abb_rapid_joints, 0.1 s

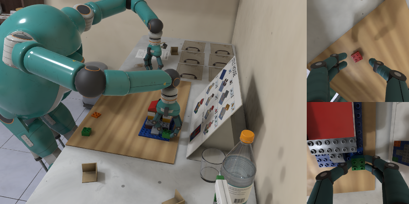R joints 107 48 -83 76 90 -78 53, 599 -131 38, 2 -1 -100, 100 -1 2, 25, tips 0 -21 144, 12 21 146, -12 22 146. L joints 91 91 -70 121 -88 79 16, 435 308 86, 0 1 -100, 80 -61 0, 52, tips 0 35 146, 12 -34 147, -12 -34 146. Torso joints 384. Base. Camera 738 -1040 739, -18 83 -52, 97 24 4
T_ROB_R: MoveAbsJ [106.7,47.5,-83.0,76.2,90.5,-78.2,53.0], vmax, fine, tool0;
T_ROB_R: g_MoveTo 25.1;
T_ROB_R: Set_thumb [0.0,-20.7,144.3];
T_ROB_R: Set_index [11.5,21.5,146.1];
T_ROB_R: Set_middle [-11.5,21.5,146.1];
T_ROB_L: MoveAbsJ [91.5,90.9,-70.0,121.2,-88.2,78.8,15.7], vmax, fine, tool0;
T_ROB_L: g_MoveTo 51.8;
T_ROB_L: Set_thumb [0.0,35.3,145.6];
T_ROB_L: Set_index [11.5,-33.6,146.7];
T_ROB_L: Set_middle [-11.5,-33.7,146.5];
Set_torso [384.5];
Set_base [0.0,0.0,0.0];

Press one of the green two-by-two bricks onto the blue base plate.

T_ROB_R: MoveAbsJ [106.4,47.8,-83.0,76.8,90.3,-78.1,53.2], vmax, fine, tool0;
T_ROB_R: g_MoveTo 10.4;
T_ROB_R: Set_thumb [0.0,6.3,132.3];
T_ROB_R: Set_index [11.5,-2.3,136.3];
T_ROB_R: Set_middle [-11.5,-2.2,136.3];
T_ROB_L: g_MoveTo 50.9;
T_ROB_L: Set_thumb [0.0,35.0,145.5];
T_ROB_L: Set_index [11.5,-32.7,146.6];
T_ROB_L: Set_middle [-11.5,-33.6,146.4];
Set_base [0.2,0.0,0.0];
